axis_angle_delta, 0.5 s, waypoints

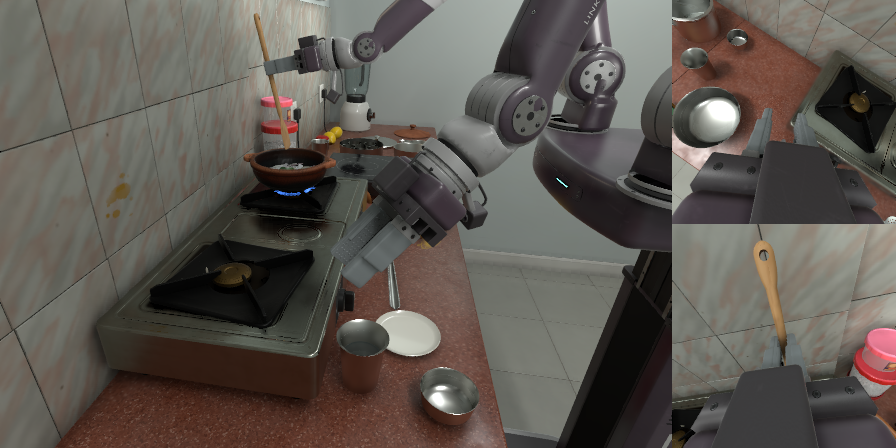R 722 -196 422, 98 -2 -22, -2 -100 0, 11. L 457 367 281, 64 29 -71, 42 -91 1, 34. Base. Camera 415 739 511, 14 -88 -44, -99 -17 2

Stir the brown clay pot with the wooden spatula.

right position: 0.0 0.0 0.0; rotation: -0.61 0.52 0.60 0.1; gripper: 0.0
left position: 0.0 0.0 0.0
base: 0.0 0.0 0.0
